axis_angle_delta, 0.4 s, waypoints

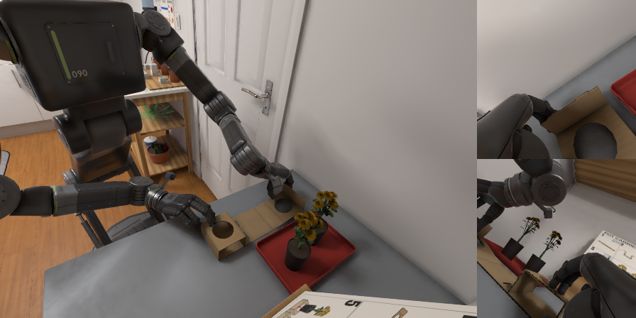R 462 39 818, 75 22 -62, 59 18 78, 36, tips 15 21 124, 24 72 125, 6 72 125, -10 41 66, -21 39 60. L 543 301 815, 10 16 -98, -24 -95 -18, 44, tips 15 -18 124, 24 -77 126, 6 -78 126, -10 -41 66, -22 -39 60. Base. Camera 775 -229 1339, -51 64 -58, 75 66 6

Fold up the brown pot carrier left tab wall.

right position: -0.2 -0.2 -1.2; rotation: -0.25 0.97 0.03 1.8; gripper: 2.1; thumb: 0.0 0.0 0.0; index: 0.1 -0.1 0.0; middle: -0.1 -2.1 -0.7; little: 0.0 0.0 0.0
left position: -0.6 -2.4 0.5; rotation: -0.96 0.26 -0.06 13.4; gripper: 4.0; thumb: 0.0 0.0 0.0; index: -0.1 0.7 -0.1; middle: 0.0 0.4 -0.1; ring: 0.0 0.0 0.0; little: 0.0 -0.1 0.0
base: 0.0 0.0 0.0
